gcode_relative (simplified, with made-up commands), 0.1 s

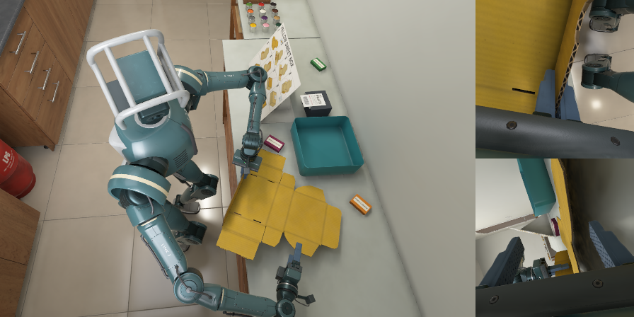R 585 -244 104, 15 95 -28, -4 -28 -96, 82. L 347 45 50, -2 -22 -98, -99 15 -1, 3. Base. Camera 366 -499 1142, -5 49 -87, 98 20 6

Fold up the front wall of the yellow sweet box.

T2 G91 G1 X-0.4 Y0.3 Z2.0 A-1.1 B-0.1 C0.0 S0.2
